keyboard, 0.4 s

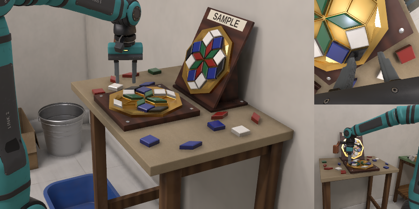R -97 513 1390, 0 100 -1, -100 0 -8, 43. Camera 579, 1 40 92, 100 -1 0

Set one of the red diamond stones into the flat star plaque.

> a31 f2 w90 e2
